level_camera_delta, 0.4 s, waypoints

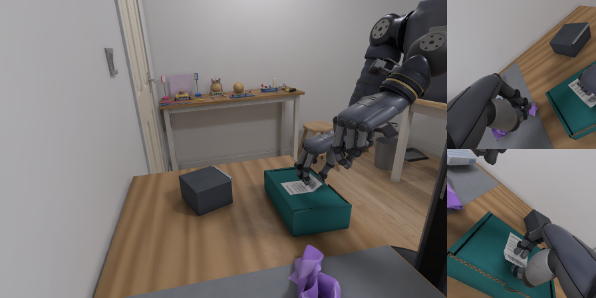R 203 331 590, -26 96 -4, -95 -26 -15, 17, tips 15 28 124, 23 60 125, 6 60 125, -10 41 59, -22 41 53. L 224 219 458, -11 99 -1, 98 11 15, 0, tips 16 -43 122, 25 -51 126, 6 -50 125, -10 -41 60, -22 -41 54. Base. Camera 413, -3 37 93, 100 7 0

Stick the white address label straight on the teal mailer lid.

R499504502505501472515t500489501i500505500m500506501r500499505l500500504 L500500500t500500499i500501499m500500500r500500500l500500500
